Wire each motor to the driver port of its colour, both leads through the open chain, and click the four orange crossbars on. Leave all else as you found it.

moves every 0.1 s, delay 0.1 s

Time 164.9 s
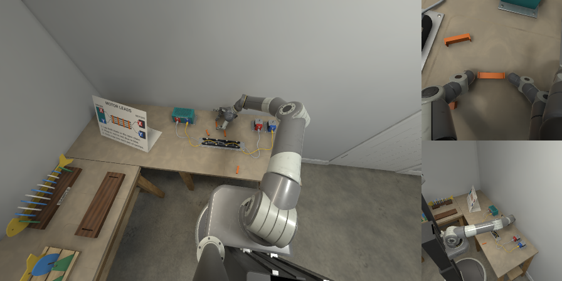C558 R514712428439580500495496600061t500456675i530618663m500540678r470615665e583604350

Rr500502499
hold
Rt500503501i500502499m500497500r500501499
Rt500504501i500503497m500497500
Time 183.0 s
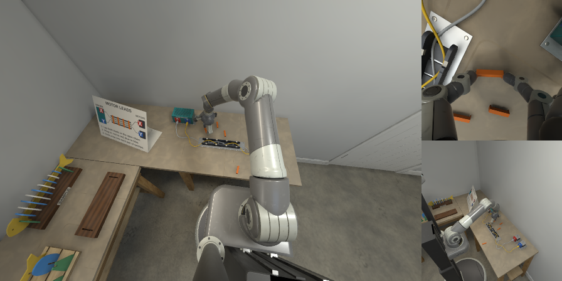C558 R492710413483598496464497593048t500460675i530626656m500531679r470626656e549581353

R504501503491501524500
R505502502492501523500
R504503501493500521500
R503504501493500519500
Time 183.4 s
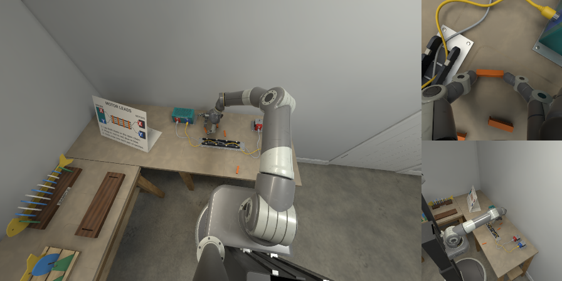C558 R493710414452586485466498594048t500460675i530626656m500531679r470626656e569597354

R502506501495501513500
R501507500498501506500
R499504499
hold
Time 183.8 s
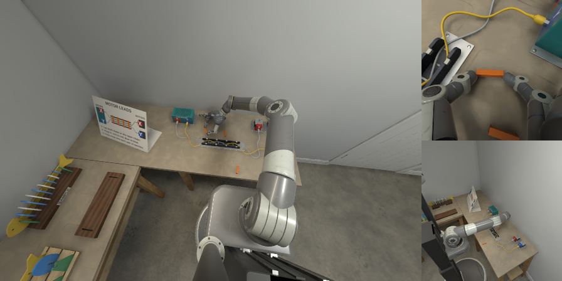C558 R494712414439577480466498594048t500460675i530626656m500531679r470626656e573606354

hold
Rt500495500m500503500
Rt500494500
Rt500494501
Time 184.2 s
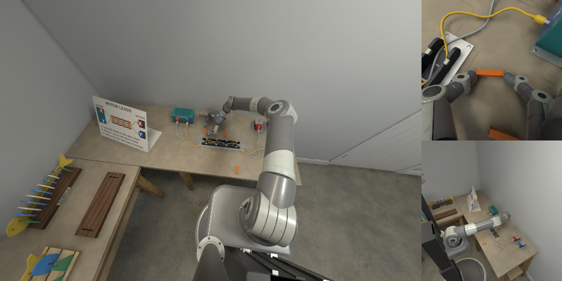C558 R494713414439577480467498594051t500459675i530626656m500533679r470626656e573606354

Rt500494501m500503500
Rt500497501
hold
Rm500502500
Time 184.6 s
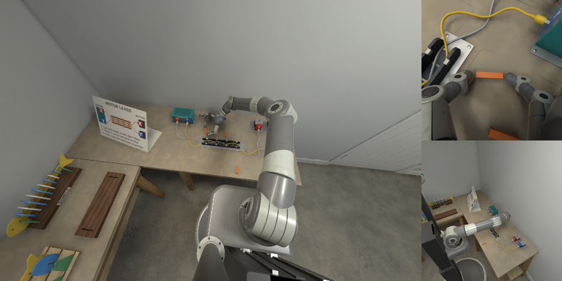C558 R494713414439577480467498594060t500453676i530626656m500536679r470626656e573606354

hold
Rm500502500
hold
Rm500502500
hold
hold
Rm500502500
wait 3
R501489501502499496500r500502498
R502479501504497491500
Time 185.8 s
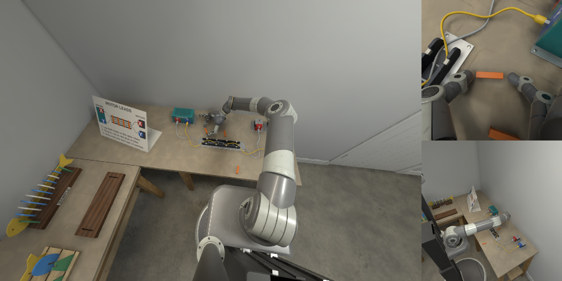C558 R494712414440577480467498594064t500453676i530626656m500540679r470626656e573603353

R504479503506491487500
R505485504508486484500
R506488507510484483500
R507490506510483484500
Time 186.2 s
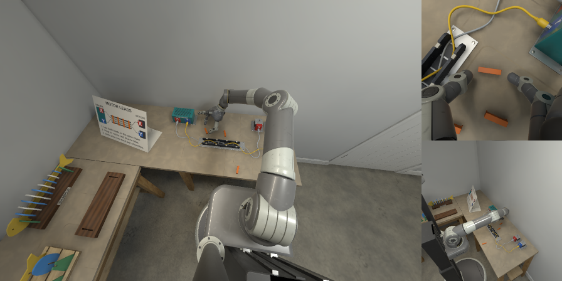C558 R496704416459590482452496588064t500453676i530626656m500540679r470626655e562589353

R506492504509486487500
R504495503507490491500
R503497501504494495500
hold
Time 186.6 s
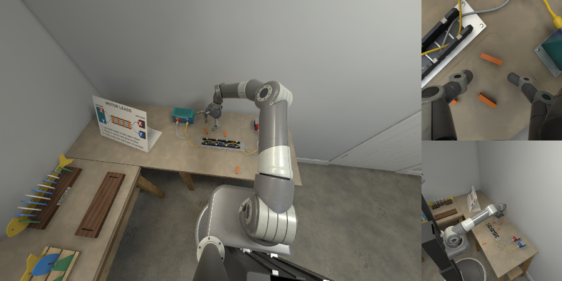C558 R499701418477597488436495577064t500453676i530626656m500540679r470627655e556582353

R500500500
hold
Rm500501500
Rt500494502m500508501r500501499
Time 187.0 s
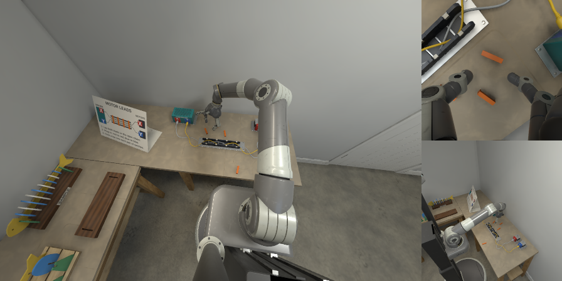C558 R499701418478597488435495576064t500453676i530626656m500540679r470626655e555582353

Rt500479504m500524503r500499500
Rt500464503i500499501m500540502r500499501
Rt500461499m500540499
Rt500474497m500529496r500502498
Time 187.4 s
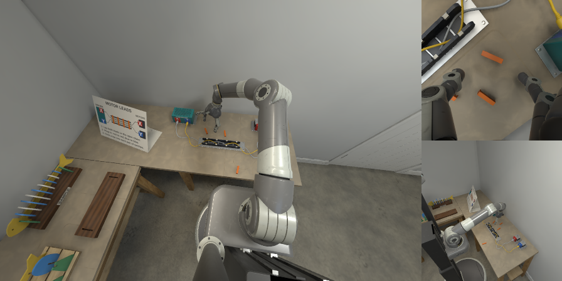C558 R499701418478597488435495576130t500423680i530626656m500576682r470624658e555582353

Rr500501499
Rt500492497
hold
R500500500501499500500t500501499m500496500
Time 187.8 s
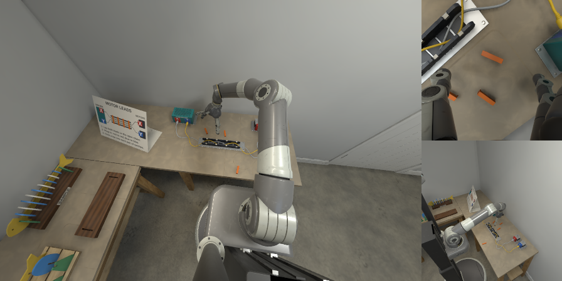C558 R499701418478597488435495576152t500408676i530625656m500590678r470623658e555582353

R502500501501497499500t500511500m500488500
R504501502501494499500
R504501503501493499500t500510499m500490499
R504501503502492498500t500508499m500490500
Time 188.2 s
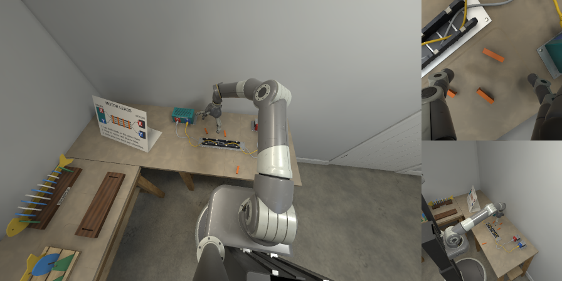C558 R500702419480597488430494571135t500419677i530625656m500577678r470623658e555583353

R505501504502490498500t500507499m500489500
R507501504503489498500t500506499m500488500
R508502505503488498500t500507500m500489500
R507501505503488498500t500507500m500489500
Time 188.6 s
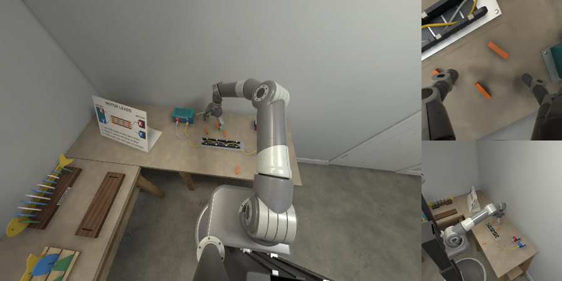C558 R503702421485598489418494558114t500427676i530625656m500564678r470623658e554584353

R506501504503488498500t500508500m500488500
R507501505503488498500t500509500m500488500
R508501505503488499500t500509500m500488499e504503500
R508502504503488499500t500509500m500488493e505503500
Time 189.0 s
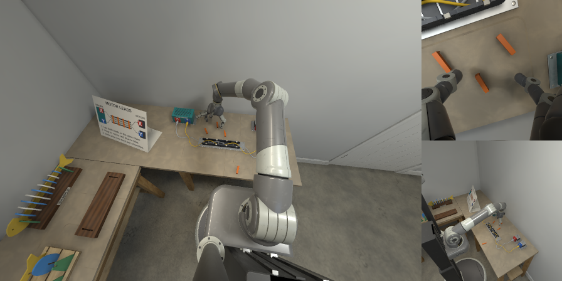C558 R506703423489599491409494541092t500435676i530625656m500550678r470623658e554584354

R507502504503488499500t500509500m500488488
R506501504504488499500t500509500m500487484
R507501504504489499500t500510500m500489488
R507501505503489499500t500510499m500490493
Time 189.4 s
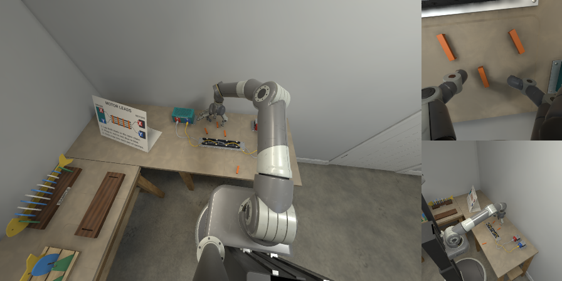C558 R509704425492600495403493523066t500445676i530625656m500534662r470623658e556584353

R507501505503488500500t500511493m500491498
R507502504503488500500t500512487m500494499
R507501503503490500500t500512484m500495500
R505501503503492500500t500512487m500495500
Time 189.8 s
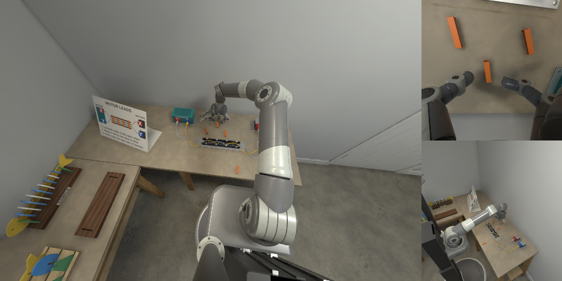C558 R512704427493600498400493505043t500460666i530625656m500526660r470623658e557585353

R504501503502493500500t500509492
R503501502502494500500t500507497
R502500501501496500500t500506500
Rt500505501
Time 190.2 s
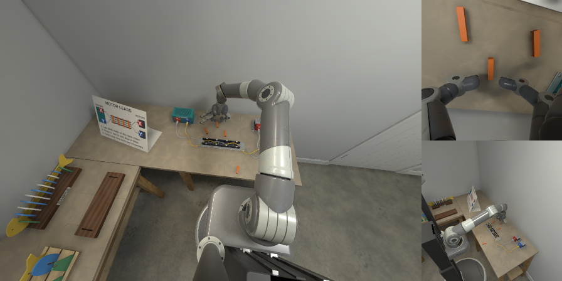C558 R514705428493600500400493496029t500470657i530625656m500522660r470623658e559585353

Rt500503500m500499499
Rt500504499i500497503m500495498r500499500
R500502500t500504500i500499500m500501500r500501499
R500511500t500502499i500498501m500497499r500501499
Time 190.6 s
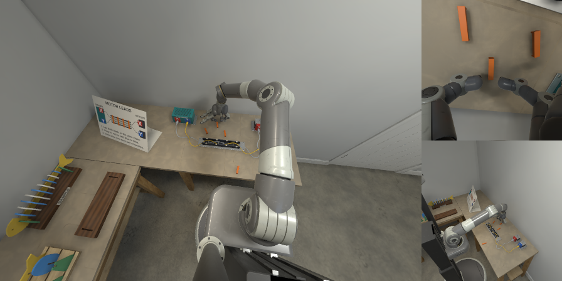C558 R514705428493600500400493496022t500474657i530624657m500519659r470620661e559585353

R500521501t500505498i500496503m500494497r500499500
R500524501500499499500t500502501i500505496m500502501r500505496
R499522500t500501501i500505496
R498517499i500505496r500503497
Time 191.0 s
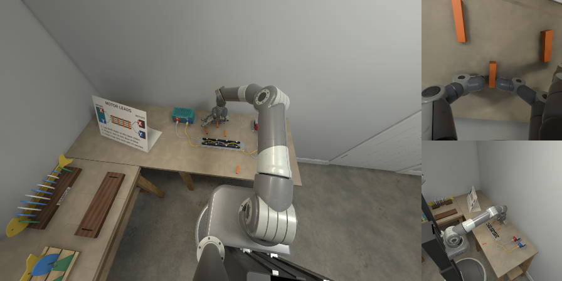C558 R514714428494600499400494495020t500477658i530621661m500519659r470621661e557591355

R499512500i500505496m500502501r500505496
R500506500i500503497
Rr500503497
R500501500r500504496
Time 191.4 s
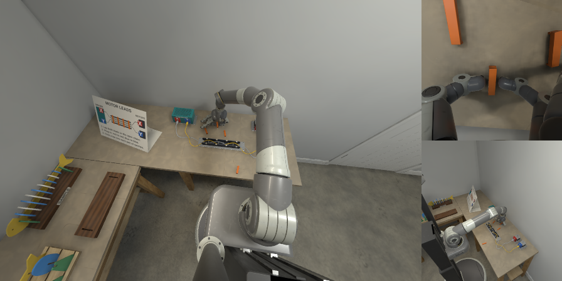C558 R513717428494600500400494495021t500477657i530622659m500521660r470622659e556593356

Rt500499501i500503497
Rt500503501i500503497m500496500r500504496
Rt500504501m500495500
Rm500495500
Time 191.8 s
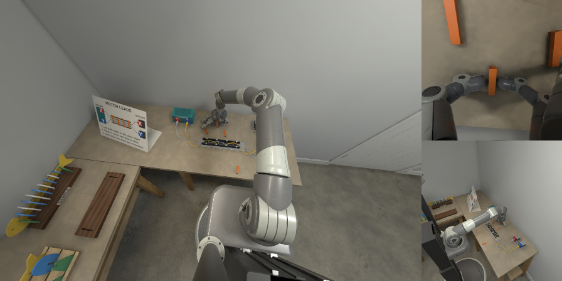C558 R513717428494600500400494495017t500478657i530622660m500519660r470620661e556593356

Rt500504501m500495500
Rm500495500
Rt500503501m500495500
Rt500499500m500499499
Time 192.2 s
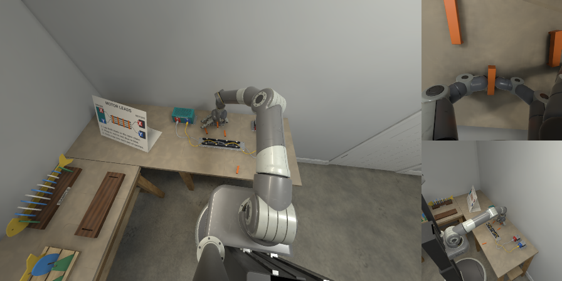C558 R513717428494600500400494495009t500482658i530621660m500514661r470620661e556593356

Rt500504497i500501499m500492495r500503497
Rt500508495i500498502m500484490r500499500
Rt500512493i500494505m500479487r500496503
Ri500492506m500481488r500494504
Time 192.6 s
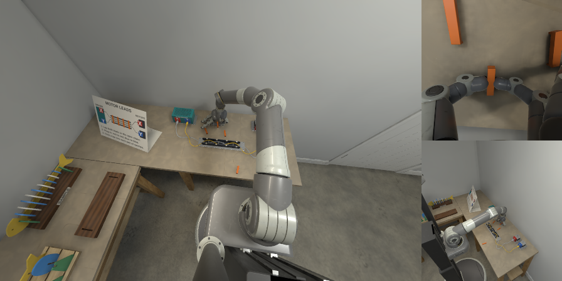C558 R513718428494600500400494495006t500482656i530619662m500512659r470615665e556593356

R500497500t500513493i500492506m500480488r500496503
R500494500t500513494i500493505r500497502
R501489500i500493504
R501486500i500494504
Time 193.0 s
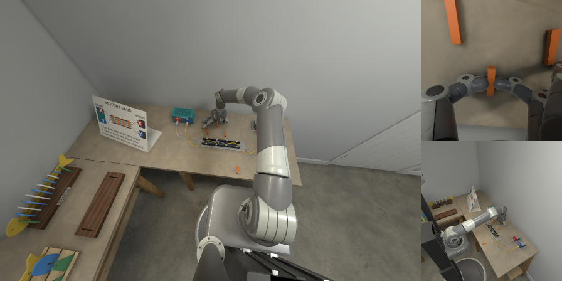C558 R513715428494600500400494495005t500483656i530610669m500512659r470607671e556592355

R502483500i500495503r500502499
R502483499i500494503e507491497
R501489500i500496502e505495498
Ri500496502r500501499
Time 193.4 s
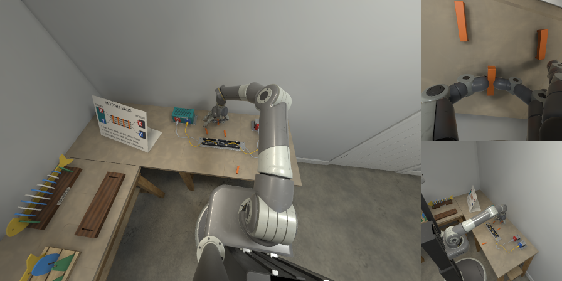C558 R514709428494600500400494495005t500483656i530602673m500512659r470608670e558588354

Ri500496502
hold
Ri500509495r500506496
Ri500513492r500510492
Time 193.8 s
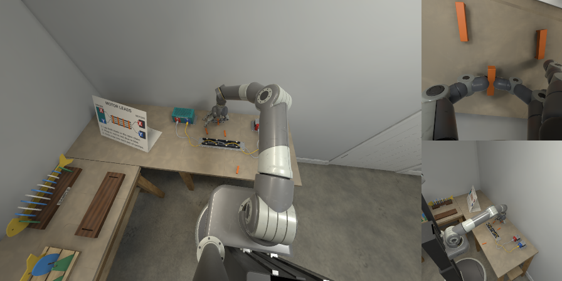C558 R514709428494600500400494495005t500483656i530600674m500512659r470609670e558588354

Ri500513492r500510493
Ri500513491r500508494
Ri500512491r500510491
Ri500510492r500507494
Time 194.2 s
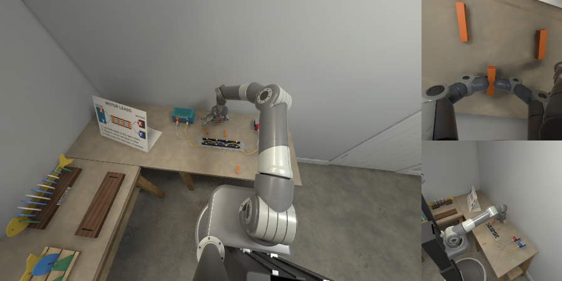C558 R514709428494600500400494495005t500483656i530618663m500512659r470621661e558588354

hold
Ri500505496r500505496
hold
hold
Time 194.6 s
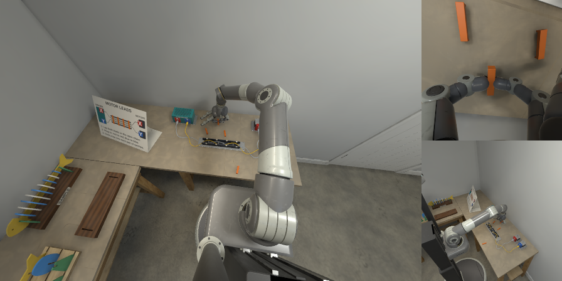C558 R514709428494600500400494495005t500483656i530624658m500512659r470625657e558588354

R499496489500501500500
R498491477500503500500
R497488465501504501500
R496489457500505501500
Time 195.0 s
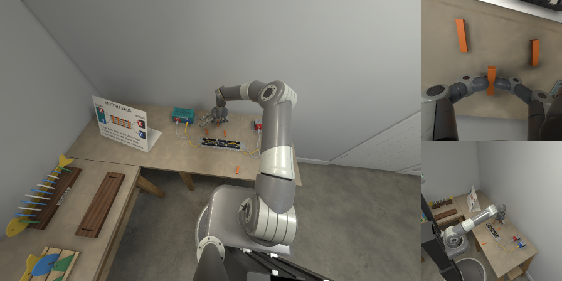C558 R513706419493600501400493499005t500483656i530625657m500512659r470624657e561579351

R496493452499505500500
R496497451499505500500
R496500451499505501500
R497501454499505501500
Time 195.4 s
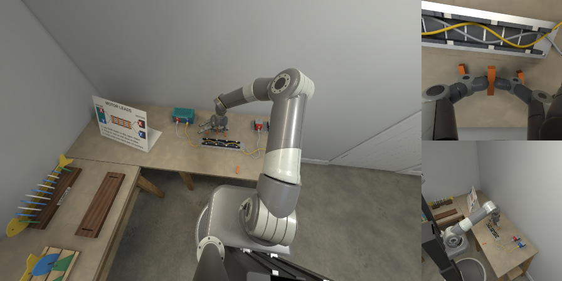C558 R511704397493600501401492507005t500483656i530625656m500512659r470624657e563565344

R497501462499504500500e500484490
R497501472499503500500
R499501485
hold
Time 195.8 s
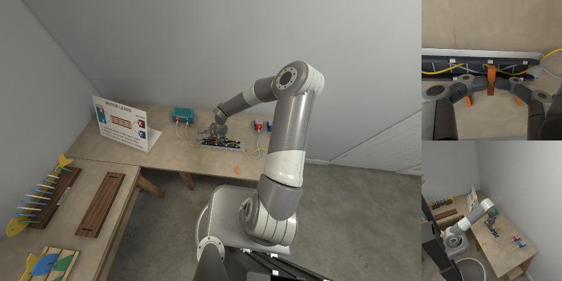C558 R510704385492600501401492512005t500483656i530625656m500512659r470624657e562559341

hold
hold
R499509501
R499517501
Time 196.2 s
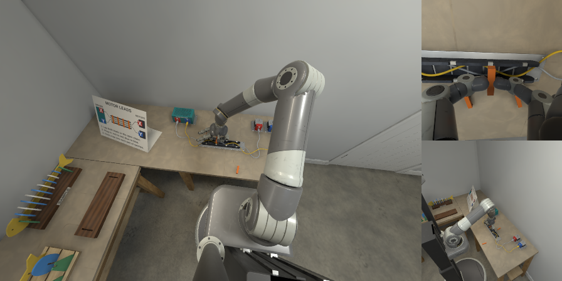C558 R510706385492600501401492512005t500483656i530625656m500512659r470624657e562561342

R500516501
R500510501
R500506500
R501504500
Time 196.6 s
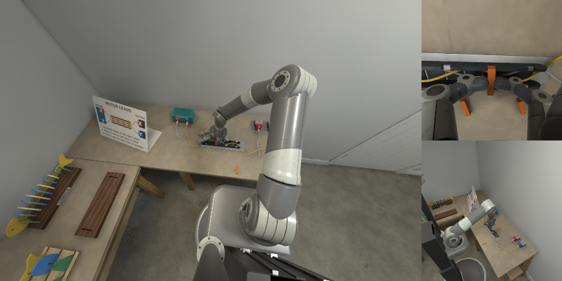C558 R510711385492600501401492511005t500483656i530625656m500512659r470624657e561564344

R500503500
R500503499
R500505499
R500507500
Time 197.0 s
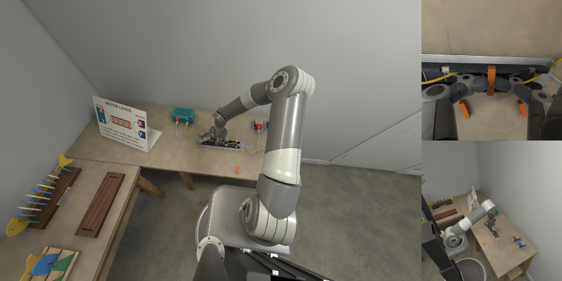C558 R510712385492600501401492512005t500484656i530625656m500512659r470624657e560565345

R500507500
R500507500
R500505500
R500501500
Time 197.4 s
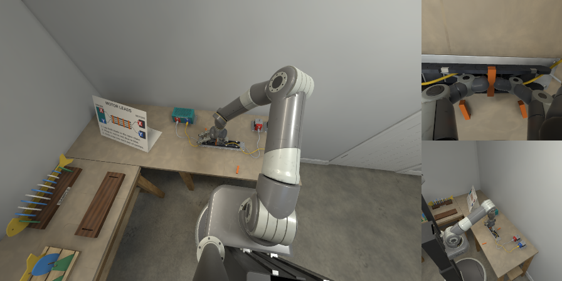C558 R510713385492600501401492512005t500484655i530625656m500512658r470624657e560565345

R500497500
R499494500
hold
R500496500
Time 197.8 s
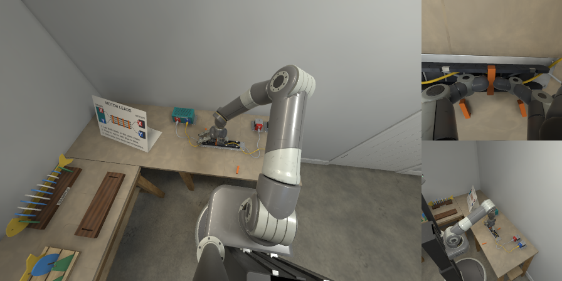C558 R510712385492600501401492512006t500483657i530625656m500512660r470624657e560565344

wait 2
Rt500510495i500501499m500484491r500503498
Rt500503498m500494497r500501499
Rt500499500i500500501m500501500r500499500
Rt500498499m500502499r500499501
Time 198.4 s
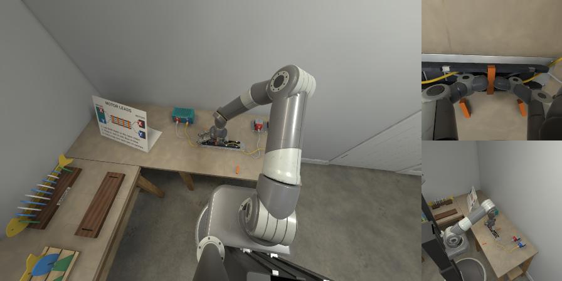C558 R510712385492600501401492512008t500482658i530626656m500513661r470625657e560564344

Rt500497499i500499501m500503499
R500499499t500496499m500504499r500498502
Rt500493501m500508500r500500501
Rt500496500m500506500
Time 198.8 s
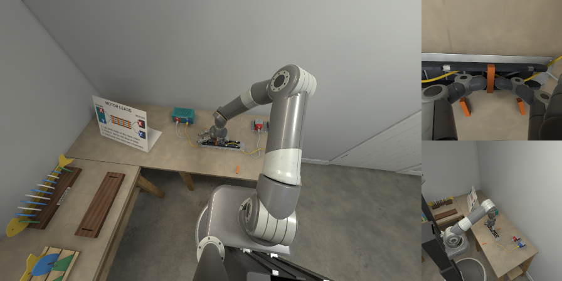C558 R510711385492600501401492511016t500478658i530624658m500517660r470624658e560564344

Rt500498500
Rr500502498
hold
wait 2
R501491500
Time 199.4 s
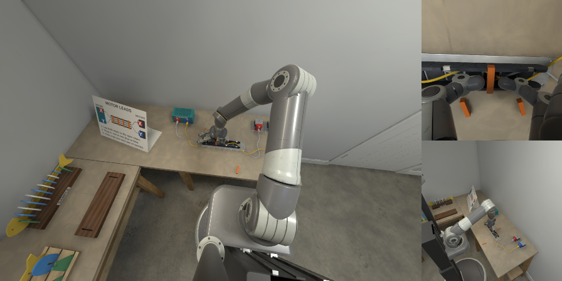C558 R510711385492600501401492512022t500476658i530624658m500521660r470622659e560564344

R500482501
R495477509500496500500
R488478520500491500500
R480488531500486500500
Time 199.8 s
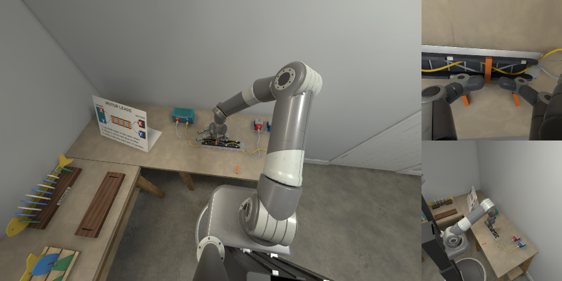C558 R508702390492600501400492505022t500476658i530624658m500521660r470623659e561561342

R474497538500482500500
R472503541500481499500
R473506539500482499500
R478507531501485500500
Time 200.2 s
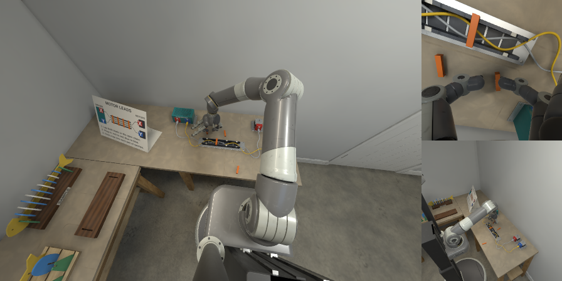C558 R496703406493600498403493477022t500476658i530624658m500521660r470623659e554574350

R485507522501489500500
R492504511501494500500
hold
hold
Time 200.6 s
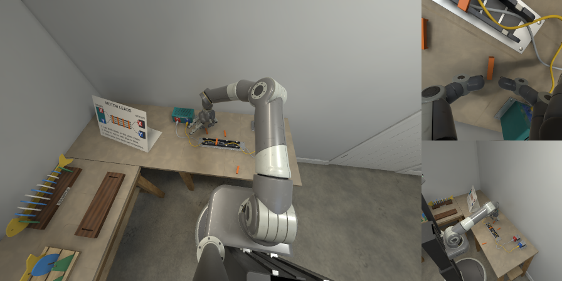C558 R492705412494600497406493467022t500476658i530624658m500521660r470623659e550580352

hold
R501511500501502500500
R501522500501504500500
R501525500500504501500
